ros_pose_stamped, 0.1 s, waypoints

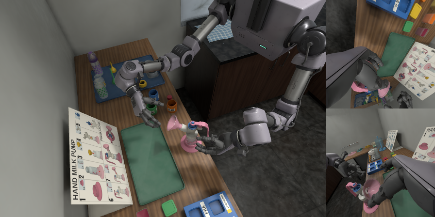R 621 -7 1055, -58 58 -57, 70 72 3, 96, tips 15 -9 124, 26 102 125, 5 102 125, -11 40 66, -27 38 60. L 560 188 1014, 61 -79 -4, -4 -8 100, 42, tips 15 -19 124, 23 -76 125, 5 -75 125, -11 -40 66, -27 -38 59. Base. Camera 850 430 1733, -30 -53 -79, -82 57 -7
right_pose: {position: {x: 0.6214, y: -0.0074, z: 1.0549}, orientation: {x: -0.327, y: -0.823, z: -0.186, w: 0.426}}
right_gripper: {position: 0.0960}
right_thumb: {thumb_x: 0.0152, thumb_y: -0.0088, thumb_z: 0.1241}
right_index: {index_x: 0.0256, index_y: 0.1025, index_z: 0.1251}
right_middle: {middle_x: 0.0050, middle_y: 0.1019, middle_z: 0.1253}
right_ring: {ring_x: -0.0113, ring_y: 0.0397, ring_z: 0.0656}
right_little: {little_x: -0.0270, little_y: 0.0376, little_z: 0.0597}
left_pose: {position: {x: 0.5598, y: 0.1882, z: 1.0145}, orientation: {x: 0.692, y: 0.206, z: 0.252, w: 0.645}}
left_gripper: {position: 0.0417}
left_thumb: {thumb_x: 0.0152, thumb_y: -0.0185, thumb_z: 0.1242}
left_index: {index_x: 0.0231, index_y: -0.0755, index_z: 0.1254}
left_middle: {middle_x: 0.0050, middle_y: -0.0750, middle_z: 0.1255}
left_ring: {ring_x: -0.0113, ring_y: -0.0403, ring_z: 0.0655}
left_little: {little_x: -0.0271, little_y: -0.0376, little_z: 0.0590}
base: {forward: 0.0000, left: 0.0000, turn_left: 0.000}

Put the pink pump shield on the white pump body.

right_pose: {position: {x: 0.6212, y: -0.0072, z: 1.0546}, orientation: {x: -0.327, y: -0.822, z: -0.193, w: 0.425}}
right_thumb: {thumb_x: 0.0152, thumb_y: -0.0076, thumb_z: 0.1241}
right_index: {index_x: 0.0257, index_y: 0.1030, index_z: 0.1252}
right_middle: {middle_x: 0.0050, middle_y: 0.1025, middle_z: 0.1253}
right_ring: {ring_x: -0.0114, ring_y: 0.0398, ring_z: 0.0655}
right_little: {little_x: -0.0273, little_y: 0.0375, little_z: 0.0598}
left_pose: {position: {x: 0.5602, y: 0.1880, z: 1.0147}, orientation: {x: 0.689, y: 0.210, z: 0.254, w: 0.645}}
left_gripper: {position: 0.0425}
left_thumb: {thumb_x: 0.0153, thumb_y: -0.0179, thumb_z: 0.1241}
left_index: {index_x: 0.0232, index_y: -0.0750, index_z: 0.1254}
left_ring: {ring_x: -0.0115, ring_y: -0.0405, ring_z: 0.0654}
left_little: {little_x: -0.0273, little_y: -0.0378, little_z: 0.0589}
base: {forward: -0.0002, left: -0.0003, turn_left: 0.000}
